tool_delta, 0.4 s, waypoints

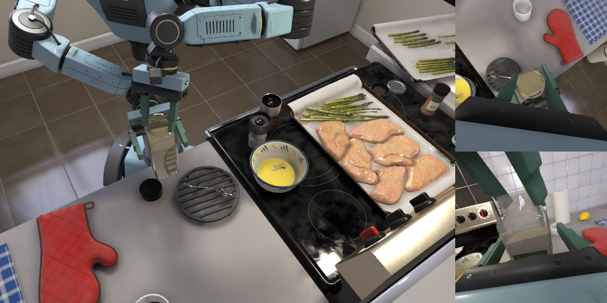R -127 698 539, 38 0 -93, -93 0 -38, 100. L -130 626 553, -11 90 -43, -97 1 26, 53. Camera 890, 3 79 61, 100 -4 0

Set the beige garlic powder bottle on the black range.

R500499482 L500500499500500500491
